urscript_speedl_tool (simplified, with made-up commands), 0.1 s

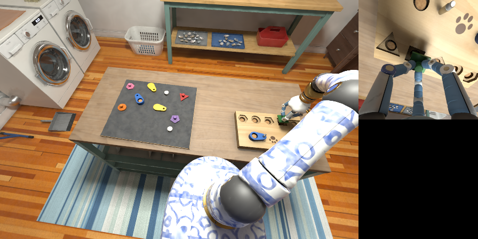R 567 687 436, -1 100 1, -98 -1 22, 15, tips 0 -15 146, 14 9 146, -13 8 146. Base. Camera 777, 0 85 52, 100 0 0

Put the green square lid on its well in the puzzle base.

speedl(in_tool([0.004, -0.012, 0.000, 0.00, 0.00, 0.00]), a=5)
rq_move(254)
set_thumb([0.000, 0.000, 0.000])
set_index([0.000, 0.000, 0.000])
set_middle([0.010, -0.010, 0.000])
set_base([0.000, 0.000, 0.00])
